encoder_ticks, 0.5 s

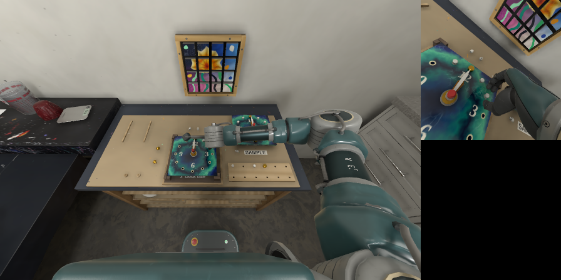R joints 77 30 -105 108 34 -72 95, 519 1 879, -1 1 -100, 100 1 -1, 27, tips 16 26 124, 24 68 125, 7 69 125, -10 41 62, -21 39 57. Torso joints 742. Base. Head 0 54. Camera 127 -3 1454, 59 0 -81, 0 -100 0
2929,2384,851,3282,2431,1228,3124,27,16,26,124,24,68,125,7,69,125,-10,41,62,-21,39,57,742,0,0,2048,2047,2661

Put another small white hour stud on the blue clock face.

2944,2470,836,3361,2419,1235,3121,28,15,25,124,24,68,125,7,69,126,-10,40,66,-21,39,59,742,0,0,2048,2048,2662
